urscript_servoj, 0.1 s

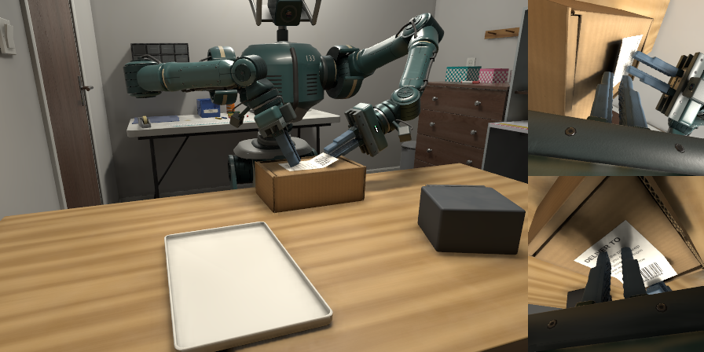R joints 91 47 -88 98 -84 67 -11, 524 -139 92, 22 39 -89, -88 47 -1, 14. L joints 113 17 -139 84 -148 -36 -23, 523 -48 99, 2 -88 -47, 1 -47 88, 9. Torso joints 304. Base. Camera 1252 -401 288, -92 25 -29, 26 96 -2
servoj([1.5825, 0.8189, -1.5295, 1.7136, -1.4736, 1.1611, -0.2001]) # right
rq_move(223) # right
servoj([1.9678, 0.2924, -2.4283, 1.4591, -2.5770, -0.6329, -0.4013]) # left
rq_move(235) # left
set_torso([0.304])
set_base([0.000, 0.000, 0.0000])

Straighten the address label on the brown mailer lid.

servoj([1.5765, 0.8153, -1.5342, 1.7087, -1.4757, 1.1591, -0.2018]) # right
rq_move(222) # right
servoj([1.9685, 0.2901, -2.4314, 1.4548, -2.5770, -0.6400, -0.3953]) # left
rq_move(220) # left
set_base([0.000, 0.000, 0.0002])
